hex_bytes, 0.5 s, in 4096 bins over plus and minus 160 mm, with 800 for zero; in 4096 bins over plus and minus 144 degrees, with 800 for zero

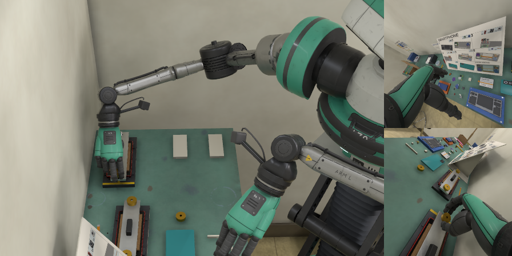R -206 1127 1066, -1 100 0, 10 0 -100, 24, tips 15 28 124, 24 65 125, 7 69 125, -9 40 66, -22 38 60. L 96 870 632, 0 100 0, 68 0 73, 96, tips 15 12 123, 21 -106 124, 4 -106 125, -13 -107 122, -28 -104 102. Base. Camera 1183, 0 67 74, 100 -1 0

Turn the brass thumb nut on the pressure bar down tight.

7F57F07F48037FC7CCEF68098717EF7F58027F57FE7BE7F07F88057BD81180A7C3800800800800800800000800800800800800800800800800800800800800800800800800800
